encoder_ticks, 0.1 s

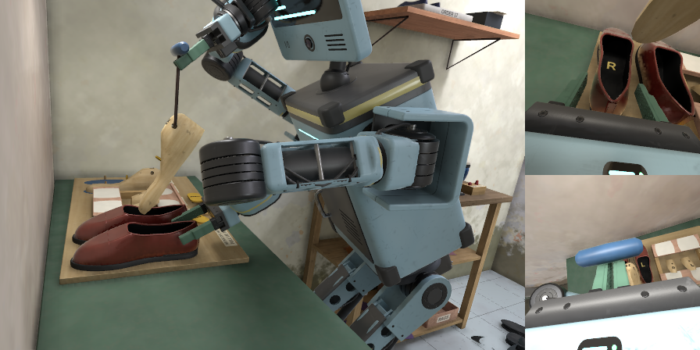R joints 144 9 -68 100 -108 100 79, 484 53 427, 72 20 -67, 20 -98 -8, 5. L joints 116 13 -116 128 -158 114 128, 467 73 71, 87 18 -45, 20 -98 0, 78. Torso joints 371. Base. Camera 485 849 423, -23 -94 -26, -97 21 11
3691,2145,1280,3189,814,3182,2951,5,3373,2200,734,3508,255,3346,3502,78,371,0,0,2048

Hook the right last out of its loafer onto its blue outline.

3667,2227,1287,3232,810,3170,2909,0,3373,2199,734,3508,255,3347,3502,78,371,0,0,2048
